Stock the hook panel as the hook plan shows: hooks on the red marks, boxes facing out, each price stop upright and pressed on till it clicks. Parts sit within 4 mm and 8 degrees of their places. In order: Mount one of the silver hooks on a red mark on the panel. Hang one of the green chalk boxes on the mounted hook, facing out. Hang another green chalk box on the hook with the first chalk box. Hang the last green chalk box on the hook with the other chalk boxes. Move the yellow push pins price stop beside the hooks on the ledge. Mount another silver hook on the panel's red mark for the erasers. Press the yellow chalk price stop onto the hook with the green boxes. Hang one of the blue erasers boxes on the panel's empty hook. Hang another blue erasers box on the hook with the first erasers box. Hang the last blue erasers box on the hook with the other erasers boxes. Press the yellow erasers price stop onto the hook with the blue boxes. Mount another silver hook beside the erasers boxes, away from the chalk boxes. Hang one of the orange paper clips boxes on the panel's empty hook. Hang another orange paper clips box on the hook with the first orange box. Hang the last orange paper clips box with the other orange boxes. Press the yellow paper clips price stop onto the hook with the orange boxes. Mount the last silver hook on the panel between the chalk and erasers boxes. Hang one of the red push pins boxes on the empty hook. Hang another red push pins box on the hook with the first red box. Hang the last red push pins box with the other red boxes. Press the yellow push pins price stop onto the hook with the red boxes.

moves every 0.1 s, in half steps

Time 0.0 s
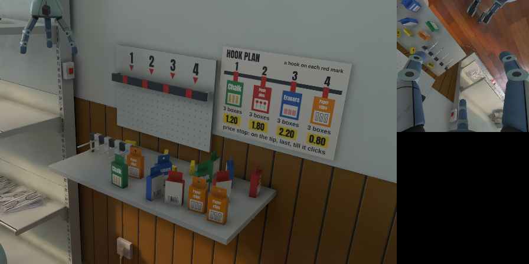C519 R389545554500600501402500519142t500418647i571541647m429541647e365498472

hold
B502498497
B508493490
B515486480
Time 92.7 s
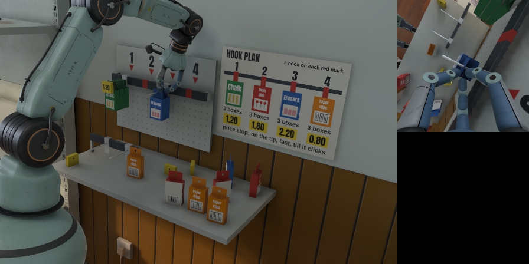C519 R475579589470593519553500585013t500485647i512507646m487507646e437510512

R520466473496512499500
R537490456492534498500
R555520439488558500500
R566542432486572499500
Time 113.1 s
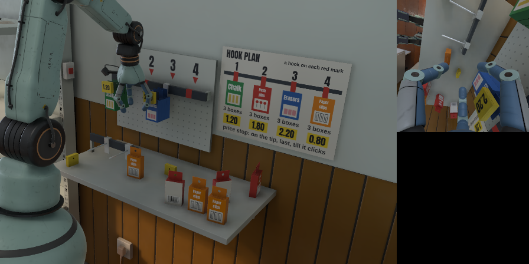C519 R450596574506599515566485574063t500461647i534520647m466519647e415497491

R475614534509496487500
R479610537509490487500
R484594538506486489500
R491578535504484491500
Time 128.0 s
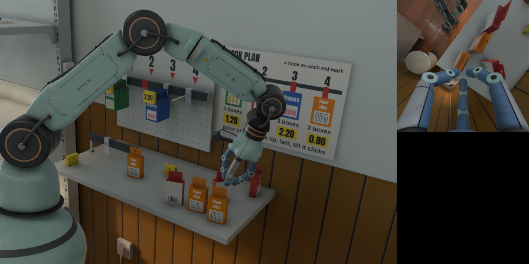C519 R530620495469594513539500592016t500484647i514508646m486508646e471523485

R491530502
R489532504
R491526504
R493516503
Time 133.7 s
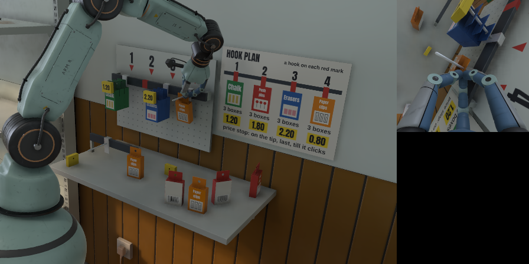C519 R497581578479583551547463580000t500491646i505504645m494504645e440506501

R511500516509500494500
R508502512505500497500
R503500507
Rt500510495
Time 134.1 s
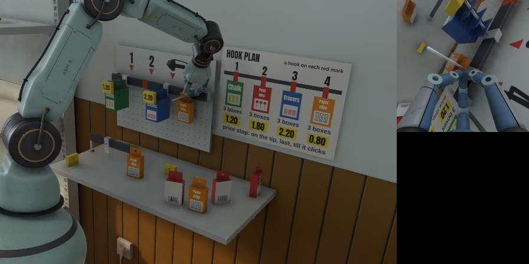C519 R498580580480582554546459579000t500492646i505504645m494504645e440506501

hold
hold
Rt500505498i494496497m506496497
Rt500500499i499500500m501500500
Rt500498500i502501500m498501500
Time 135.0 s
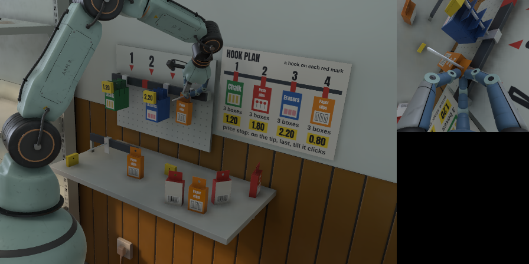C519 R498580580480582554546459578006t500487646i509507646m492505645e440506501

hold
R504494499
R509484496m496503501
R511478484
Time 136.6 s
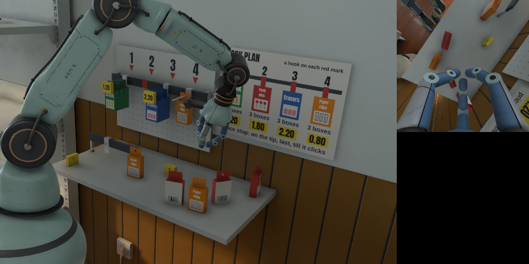C519 R513607523474594522542490590012t500486646i512507646m488508647e453510492

R520558418485496505500
R514548438489496504500
R508536461493498503500
R502522480496500501500
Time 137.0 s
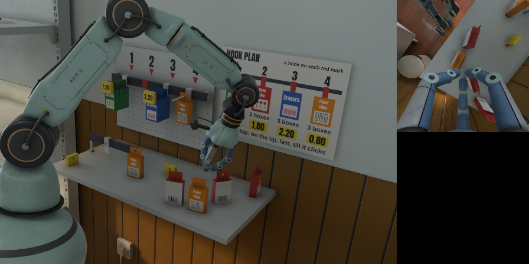C519 R516617509470594514540498592012t500486646i512507646m488508647e460515490

hold
hold
hold
R498510502498498500500t500497500i502501500m498501500
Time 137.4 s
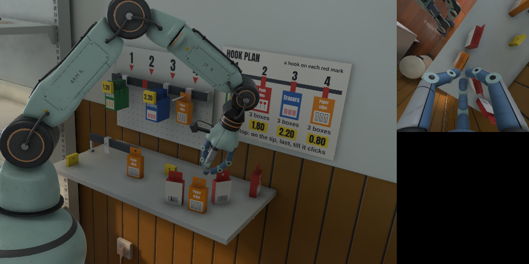C519 R516618508470595514540499592012t500486646i512507646m488508647e460515490

R496522501
R493530503498500500500t500498500
R491532504m499500500
R491526502
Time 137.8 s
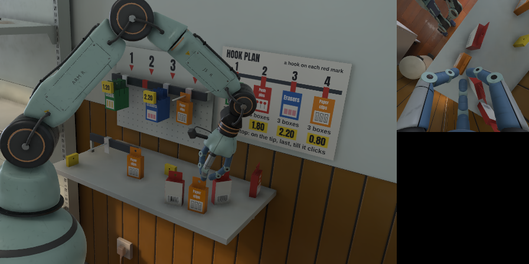C519 R514624509470595512539501592016t500483646i514508646m486508647e462516491

R496516501
R498508502
hold
R500500500
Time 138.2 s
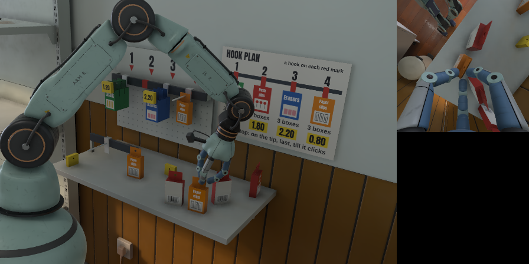C519 R514626509470595512539501592016t500483646i514508646m486508647e462517492

hold
Rt500504500i497498500m504498500
hold
Rt500504500i496498500m504497500
Rt500505500i496498500m504497500
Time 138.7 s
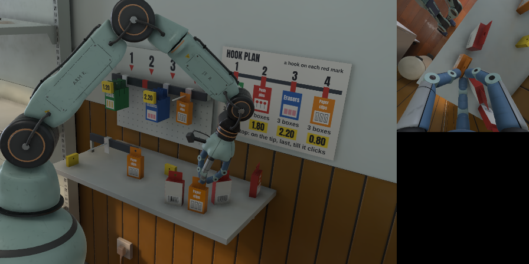C519 R514626509470595512539501592008t500488646i511506646m490506647e462517491

Ri496498500m504497500
Rt500505500i496498500m505497500
Rt500499500i496498500m501500500
Rt500504498i496497498m505497497
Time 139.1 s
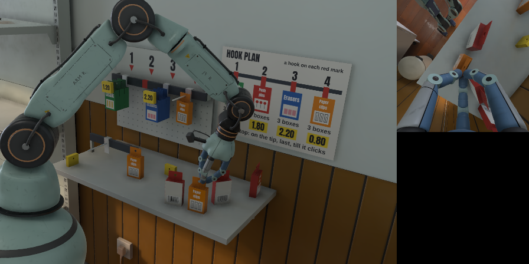C519 R514626509470595512539501592003t500489647i507505647m492505648e462517491

Rt500508495i492494494m509494493
Rt500512493i489493491m513491490
R500498500t500511494m512492492
R502486502500502500500i490493493
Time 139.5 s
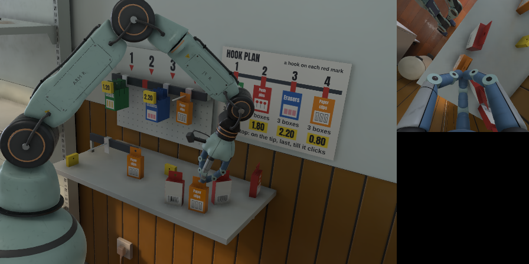C519 R514626509470595512539501592000t500491646i506504645m494504645e462517491

R502470509500504498500
R499452528499512494500m510492493
R492438549496518491500
R480428569498520491500
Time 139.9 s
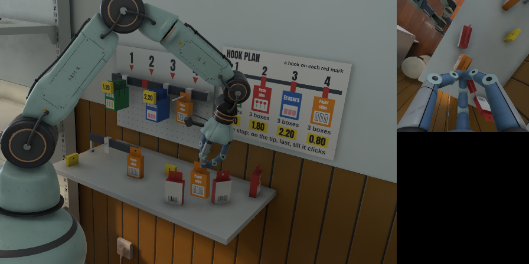C519 R513615517477596513548500588000t500491646i506504645m494504645e456512492

R466426581499518494500
R453428583500512498500
R447430581
R443430581504500503500
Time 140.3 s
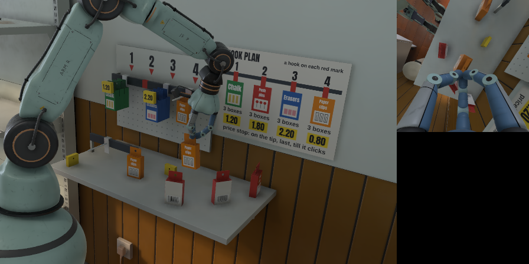C519 R503599535480597515555499584000t500491646i506504645m494504645e443506495

R441432580503498505500
R441434582503498507500
R445440581505498507500i489493493m512493492
R452450576505498507500
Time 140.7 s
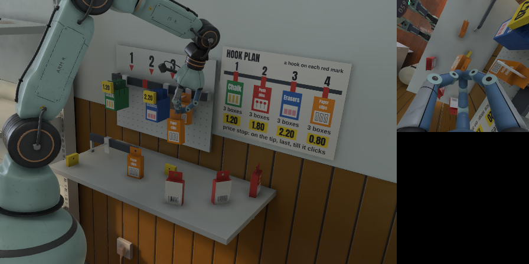C519 R490585552476596517553499585000t500491646i506504645m494504645e435503497

R465464566503498507500
R480480549501500506500
R491490533
R497496516
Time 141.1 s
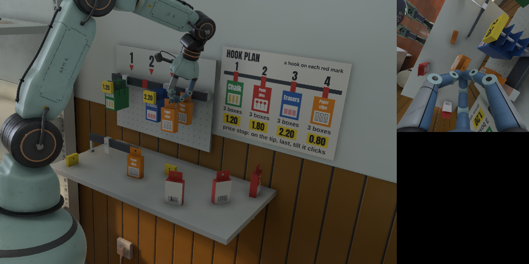C519 R486581562473595517553500585000t500491646i506504645m495504645e435504500

hold
R500500500502500500500
hold
hold
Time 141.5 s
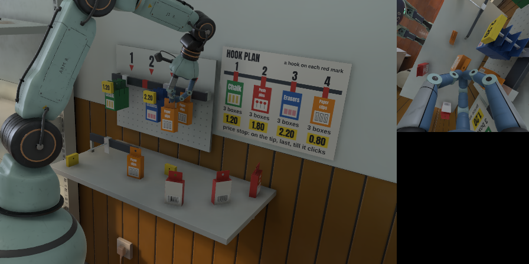C519 R486581562473595518553500585000t500491646i506504645m495504645e435504500

R502500500502500500500
R502500500506500503500
R504498501509498504500
R507498504511496504500
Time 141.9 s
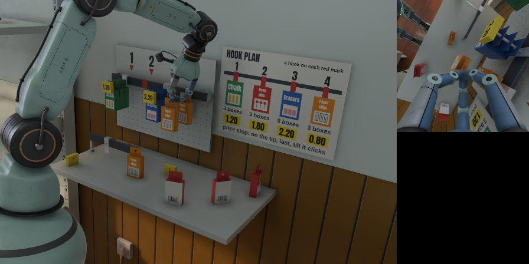C519 R487581563471593522553496585000t500491646i506504645m495504645e436504500

R510498510507498504500
R513500519
R515500525
R519500530
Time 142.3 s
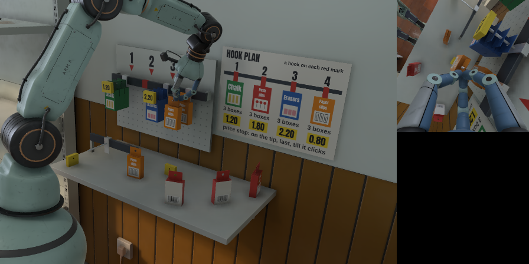C519 R490581567470592524552495585000t500491646i506504645m495504645e439506502

R523498537
R526500542
R523500537
R516500523
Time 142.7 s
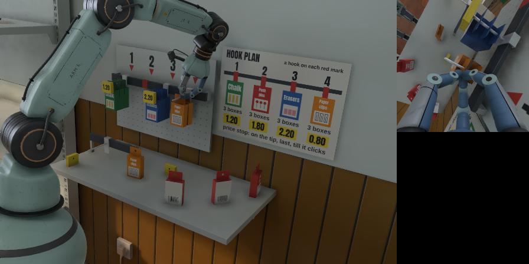C519 R495581575469592523552496585000t500491646i506504645m495504645e445511508

R506500509
R502500502
hold
hold
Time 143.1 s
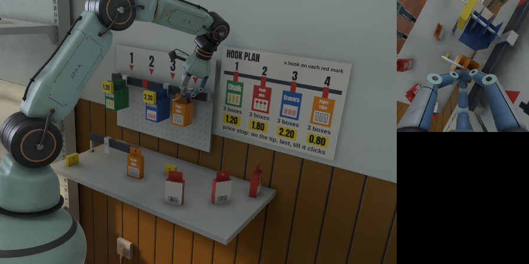C519 R495581576470592524552495585000t500491646i506504645m495504645e446512508

hold
Rt500509495i490494494m511493493
Rt500504498i496497497m505497497
Rt500499500i501500500m499500500
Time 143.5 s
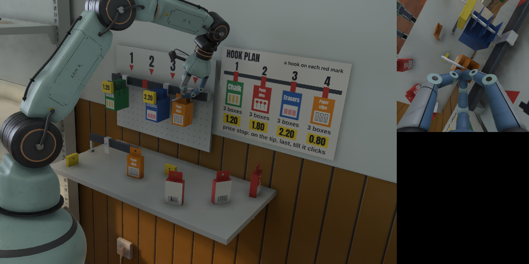C519 R495581576470592524552495585000t500491646i506504645m494504645e446512508

Rt500497500i502501500m498501500
Rt500497500i503502500m497502500
hold
Rm497502500
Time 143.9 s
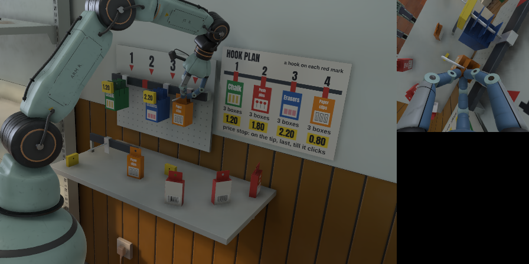C519 R495581576470592524552495585006t500487646i509506645m491506646e446512508

Rt500499500i502501501m497501501
Rt500499500i503501501m497501501
R502492498t500499500
R505482495i502501501
R505470487t500499500
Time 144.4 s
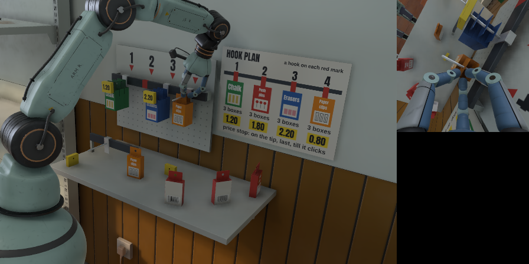C519 R496579575470592524552495585011t500486646i512507646m488507646e446512508

R501462474500498500500m499500500
R477478453498496498500
R446506434497492495500
R424536432497490493500
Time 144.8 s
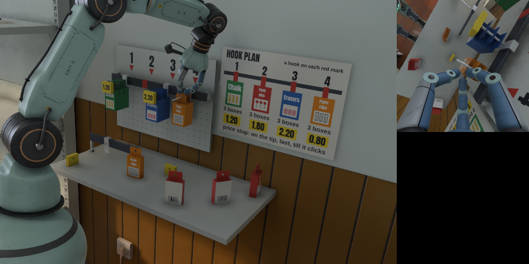C519 R491575566471593522549495587012t500486646i512507647m488507646e439506502

R419562445497490495500
R425584465494492497500
R432598483494492497500
R437604498496494499500
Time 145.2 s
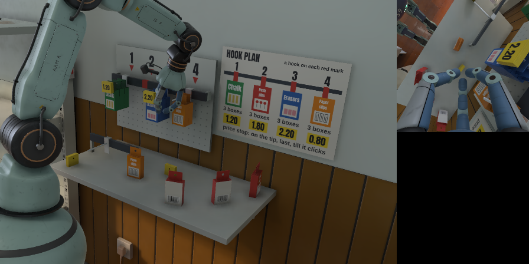C519 R475592557473594518544495590012t500486646i512507647m488507646e428501496

R442606505496496501500
R451598509496496501500
R461582511496496501500
R474560509
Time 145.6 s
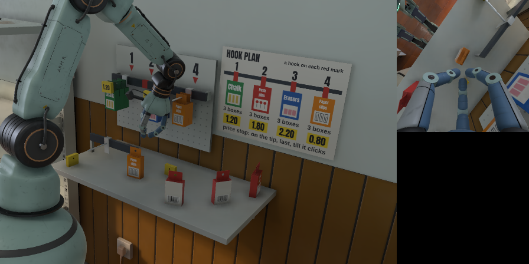C519 R464614559471595514541499591012t500486646i512507647m488507646e431503502

R485536505
R493518503
R498506502500500502500
hold
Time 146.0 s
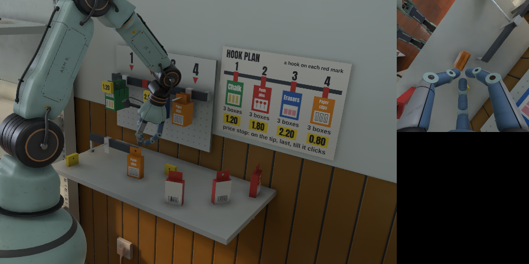C519 R461619560471595514540499591012t500486646i512507647m488507646e432504504

R500500500500500500500
hold
Rt500498500i502501500m498501500
R500508500
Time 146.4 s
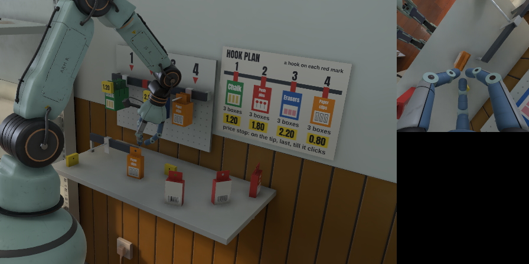C519 R461619560471595514540499591013t500485646i513507647m487507646e432504504

R496518501
R493528505
R491532506
R491526504
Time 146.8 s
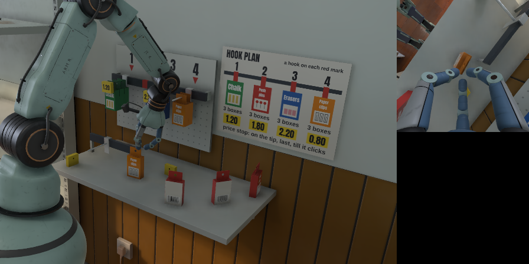C519 R460624560470595514541500591016t500484646i514508647m486508646e434506506

R493518503
R496510501
hold
hold
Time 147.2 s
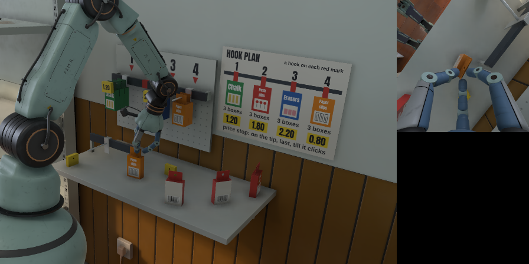C519 R459627561470595514540499591016t500484646i514508647m486508646e435507508

Rt500501500i498499500m502499500
Rt500504500i496497500m504498500
hold
Rt500504500i495497500m504498500
Rt500504500i495498500m504498500
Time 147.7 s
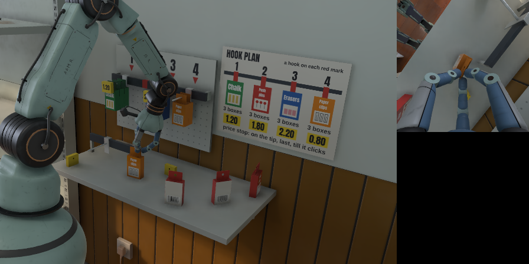C519 R459627561471595514540499591007t500488646i510505647m490506647e435507508

Rt500504501i495498500m504498500
Rt500504501i495497500m504497500
Rt500501499i499498499m501499499
Rt500504497i494496496m506496496
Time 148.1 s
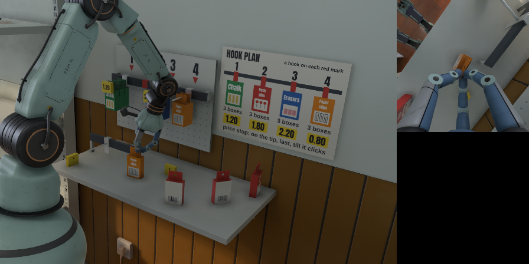C519 R459627561471595514540499591002t500490647i507505648m492505647e435507508

Rt500509495i489493492m511493493
Rt500512494i486492491m513492492
R502490498t500511494i487492491m513493492
R507472497
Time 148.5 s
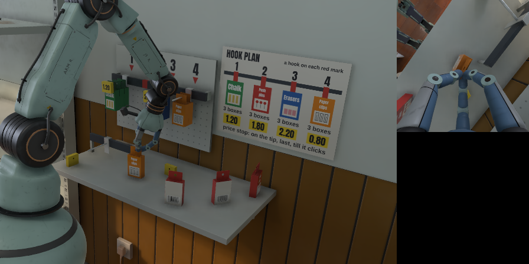C519 R460625561470595514541499591000t500491646i506504646m494504646e434506507

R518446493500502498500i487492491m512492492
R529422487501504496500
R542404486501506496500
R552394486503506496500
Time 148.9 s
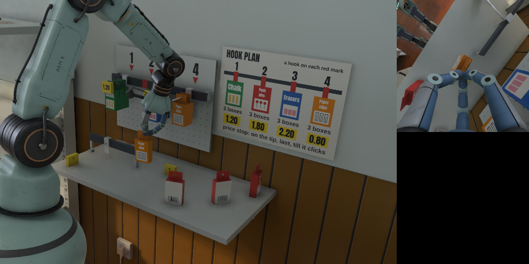C519 R467607558474595516544497590000t500491646i505504646m494504646e429502500

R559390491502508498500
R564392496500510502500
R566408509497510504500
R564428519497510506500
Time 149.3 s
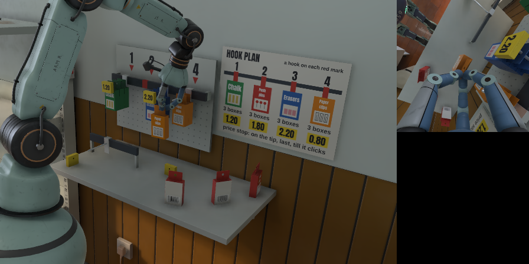C519 R480585558474595518550498587000t500491646i505504646m494504646e429501497

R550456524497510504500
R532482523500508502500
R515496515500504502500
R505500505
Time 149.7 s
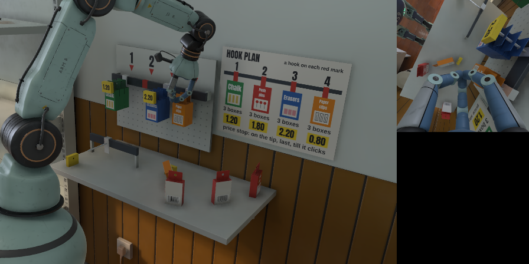C519 R486581562473595518554500584000t500493645i505503646m494502645e435504500

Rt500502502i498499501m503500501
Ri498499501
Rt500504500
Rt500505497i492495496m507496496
